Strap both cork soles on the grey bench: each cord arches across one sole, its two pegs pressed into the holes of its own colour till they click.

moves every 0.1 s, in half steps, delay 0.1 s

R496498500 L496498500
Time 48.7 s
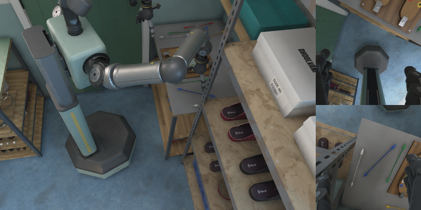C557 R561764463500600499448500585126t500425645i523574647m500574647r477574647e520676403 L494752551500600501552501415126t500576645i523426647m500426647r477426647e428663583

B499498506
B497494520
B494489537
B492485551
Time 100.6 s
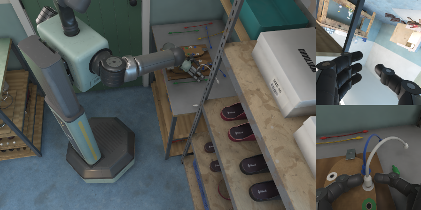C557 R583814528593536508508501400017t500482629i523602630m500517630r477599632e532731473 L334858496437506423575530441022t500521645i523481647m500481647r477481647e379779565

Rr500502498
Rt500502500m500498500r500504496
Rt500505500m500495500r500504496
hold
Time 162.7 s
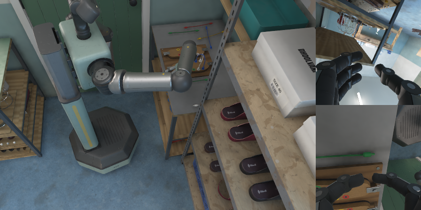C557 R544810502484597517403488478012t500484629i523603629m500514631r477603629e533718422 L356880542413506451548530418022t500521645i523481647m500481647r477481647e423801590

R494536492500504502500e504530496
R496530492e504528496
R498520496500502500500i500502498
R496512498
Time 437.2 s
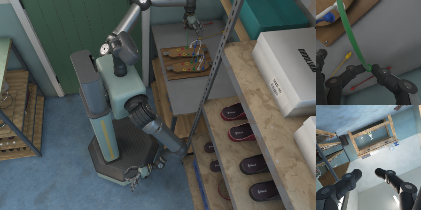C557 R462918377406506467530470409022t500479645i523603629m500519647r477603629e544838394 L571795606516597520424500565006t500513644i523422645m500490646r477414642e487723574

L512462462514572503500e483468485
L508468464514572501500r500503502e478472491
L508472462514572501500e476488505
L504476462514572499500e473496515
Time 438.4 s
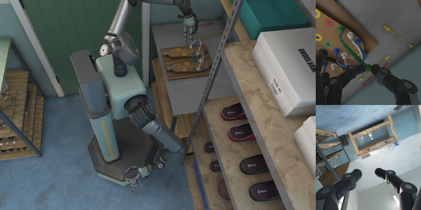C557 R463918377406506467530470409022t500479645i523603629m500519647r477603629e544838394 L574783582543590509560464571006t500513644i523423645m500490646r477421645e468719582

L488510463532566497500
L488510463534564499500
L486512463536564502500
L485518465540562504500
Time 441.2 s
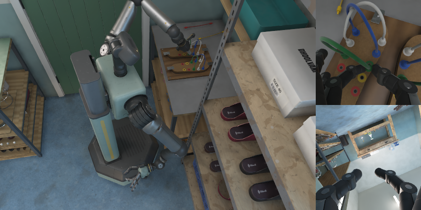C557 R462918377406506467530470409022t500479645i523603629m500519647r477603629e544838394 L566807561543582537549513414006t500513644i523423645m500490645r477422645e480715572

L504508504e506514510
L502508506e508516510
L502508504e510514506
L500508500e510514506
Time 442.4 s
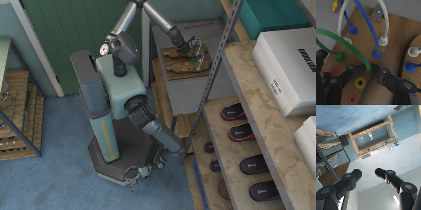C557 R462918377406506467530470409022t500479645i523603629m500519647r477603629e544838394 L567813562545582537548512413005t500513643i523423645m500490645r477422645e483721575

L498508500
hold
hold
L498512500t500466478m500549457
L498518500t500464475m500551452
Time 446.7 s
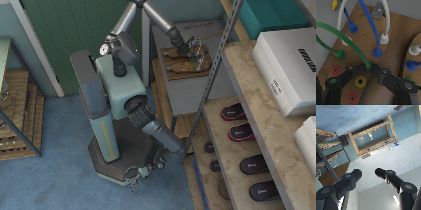C557 R462918377406507467530470409022t500479645i523603629m500519647r477603629e544838394 L566814562545581536548512413006t500513643i523402633m500489646r477405636e483722576

L500516506t500494498m500513495r500498498
L500510506t500498500m500505499r500499499
L500502506t500501500i500499500m500500499r500501501
Lt500501500m500499500r500503503
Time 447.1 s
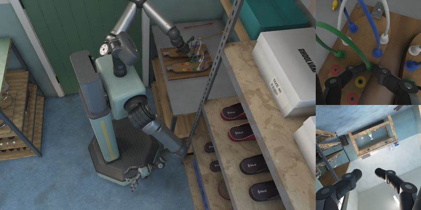C557 R462918377406506467530470409022t500479645i523603629m500519647r477603629e544838394 L566814562545582536548512413007t500513643i523402634m500489646r477404635e483722576

L498500504m500501500
L490486502494502500500m500501500r500501500
L480466501488506501500t500502500m500499500r500499499
L470440505480510507500t500502500m500497500r500499500e431488529
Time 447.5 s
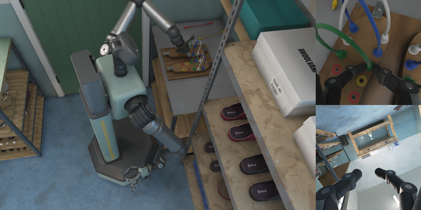C557 R463918377406506467530470409022t500479645i523603629m500519647r477603629e544838394 L565811562545584532546509412009t500515643i523403634m500488646r477406636e478721579

L468424509475514513500t500503500i500498498m500495500r500499500e425486527
L473416519475514519500t500503501i500496497m500495500r500495496
L481416525479514523500i500496496r500494495
L489428526483512523500t500502501i500496497
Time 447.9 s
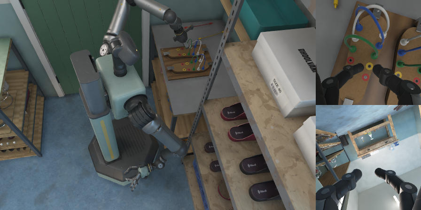C557 R462918377406506467530470409022t500479645i523603629m500519647r477603629e544838394 L559794565535593513537499407017t500517644i523402633m500483646r477402633e465718582

L495444522487508519500t500502501i500496496r500496496
L497458516491506514500
L498472510496504508500i500497497r500498498
L498486506r500497498
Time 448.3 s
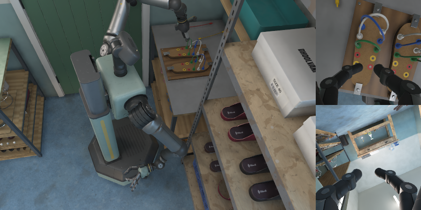C557 R462918377406506467530470409022t500479645i523603629m500519647r477603629e544838394 L558785569526597504533496406019t500519644i523399630m500483646r477401633e466715579

L498496502500500502500r500498498
Lr500496497
Lr500498498
hold
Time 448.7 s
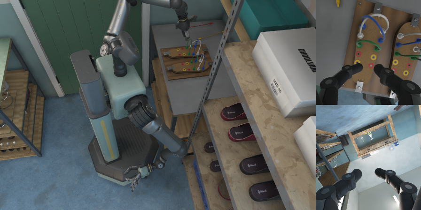C557 R462918377406506467530470409022t500479645i523603629m500519647r477603629e544838394 L558784569525597504533496406019t500519644i523398629m500482646r477397629e467715579

hold
Lt500503502m500497502r500497498
Lt500517506m500483505
Lt500534506m500464505r500498498
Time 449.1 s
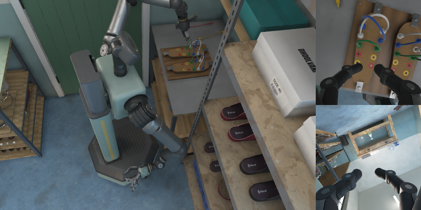C557 R462918377406506467530470409022t500479645i523603629m500519647r477603629e544838394 L558784569525597504533496406026t500522646i523398629m500479648r477398630e467715579

Lt500548501m500452500r500499499
Lt500544496m500458496
Lt500531494
hold
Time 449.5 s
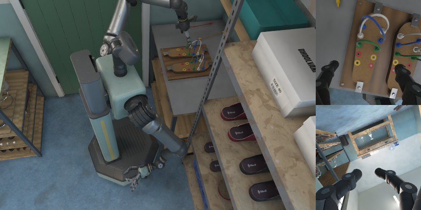C557 R462918377406506467530470409022t500479645i523603629m500519647r477603629e544838394 L558784569525597504533496406121t500568648i523398629m500430648r477397629e467715579

hold
hold
L498498506498488498500t500498499m500503499
L499498512496476498500t500494499m500506499
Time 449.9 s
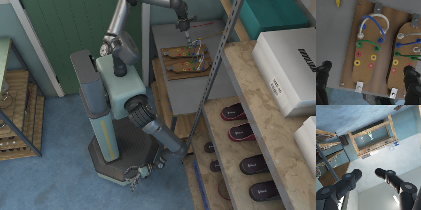C557 R462918377406506467530470409022t500479645i523603629m500519647r477603629e544838394 L558784570525597505536495407126t500574646i523398629m500427647r477397629e467715579

L501498520492462498500t500491499m500509499
L505498526490452496500t500490499m500510499
L505498530488448495500t500491500m500511500
L505496532488446493500t500492500m500511500e500508506
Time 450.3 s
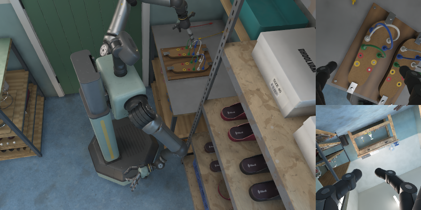C557 R462918377406506467530470409022t500479645i523603629m500519647r477603629e544838394 L559784575526596506564488424106t500563645i523398629m500439646r477397629e467717581

L505496532488444493500t500493500m500511500e500508506
L503496532488446493500t500494499m500512500e502510506
L505498532486446493500t500494499m500512498e500502502
L505496534486446491500t500493500m500512494e498496498
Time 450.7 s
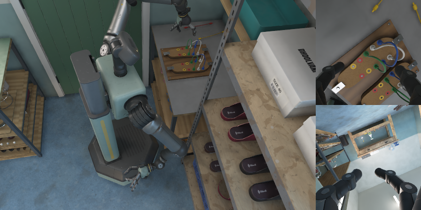C557 R462918377406506467530470409022t500479645i523603629m500519647r477603629e544838394 L560784582527596508586479453088t500557645i523398629m500451646r477397629e467719582

L505494532488446491500t500492500m500512489
L503496532488446491500t500491500m500511486
L505498534486446491500t500491497m500510490
L504498536486446491500t500490493m500510494
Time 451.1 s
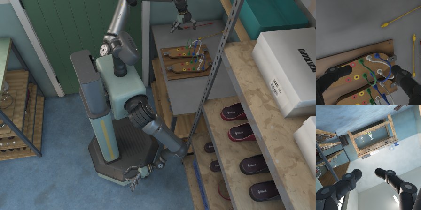C557 R462918377406506467530470409022t500479645i523603629m500519647r477603629e544838394 L562783591530595510595470500062t500548645i523398629m500468632r477397629e466720583

L505496534486448489500t500491491m500510498
L505498534484448489500t500490488m500506499
L504498536484446489500t500490489m500505500
L504498536484446489500t500490492m500505500
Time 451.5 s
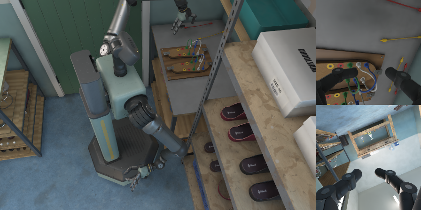C557 R462918377406506467530470409022t500479645i523603629m500519647r477603629e544838394 L563783598533594512587465535043t500536635i523398629m500476631r477397629e467723585

L505500534484448489500t500492496e502510506
L505500534485448487500t500493499e502508506
L504500536485448487500t500494501
L504504536483450487500t500494501
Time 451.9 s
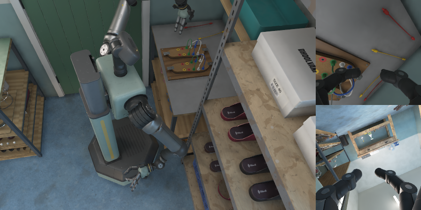C557 R462918377406506467530470409022t500479645i523603629m500519647r477603629e544838394 L565783607536592515558465574028t500526629i523398629m500481631r477397629e467726587

L506506538483448487500
L506508538483450487500t500496500
L506512538483450487500t500498498i500501501m500506497r500502502
L506516538481448487500t500500499i500499500m500501500r500500501
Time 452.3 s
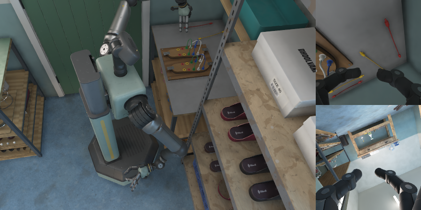C557 R462918377406506467530470409022t500479645i523603629m500519647r477603629e544838394 L567786615539591517522473594023t500522629i523398629m500482630r477397629e467730590

L506524540480450489500t500500499m500502499
L504530540482450489500t500499500m500497501
L506538540482450489500m500498501
L506544540482452491500i500499499r500499499
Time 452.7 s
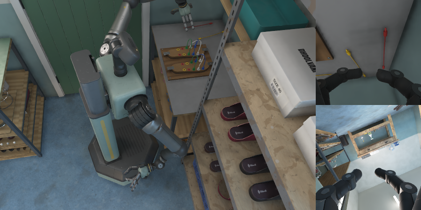C557 R462918377406506467530470409022t500479645i523603629m500519647r477603629e544838394 L568791623539590519488485598022t500522628i523398630m500482630r477398630e469735591

L506554540482454493500
L508562538482456493500
L506568536484462495500e526532501
L505568534488468497500
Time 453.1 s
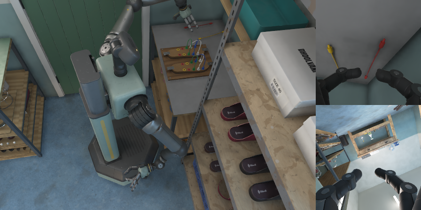C557 R462918377406506467530470409022t500479645i523603629m500519647r477603629e544838394 L570806633537591519452501588022t500521628i523399631m500481631r477399630e475743593

L503562526492476498500
L503552516496484498500
L502538510498492498500
L500524504498496500500
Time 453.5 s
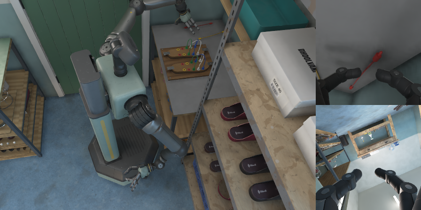C557 R462918377406506467530470409022t500479645i523603629m500519647r477603629e544838394 L571817638535591520441505580022t500521628i523399631m500481631r477399630e477748593

L498510502
L498502498
hold
hold
hold
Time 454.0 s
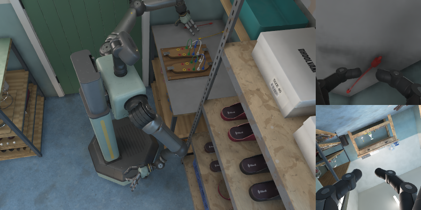C557 R462918377406506467530470409022t500479645i523603629m500519647r477603629e544838394 L571820638535591520440506580022t500521628i523399631m500481631r477399630e478750594

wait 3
L500496496
hold
L498498498
hold
L498500502
